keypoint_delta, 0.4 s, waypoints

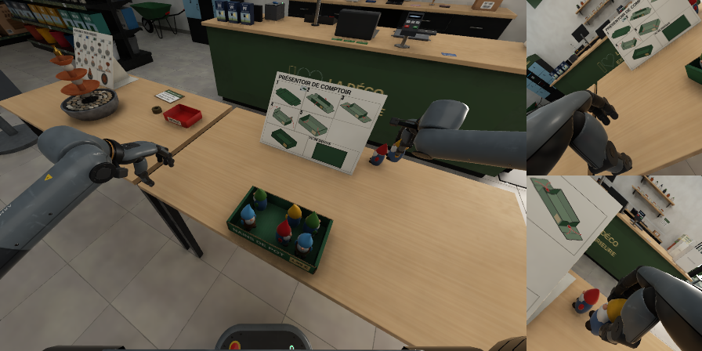R 470 439 531, 6 99 9, 47 -11 88, 35, tips 17 16 124, 25 67 125, 6 69 125, -14 62 121. L -309 432 402, 4 99 10, -38 10 -92, 62, tips 17 -7 124, 27 -86 125, 6 -86 124, -16 -87 121. Base. Head 0 48. Camera 1344, 0 74 67, 100 0 0

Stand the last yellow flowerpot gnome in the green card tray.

R408487462506498511493501485t502516498i499490497m500496499r500501500 L500500500500500500500500500t500500500i500500500m500500500r500500500 B500500500
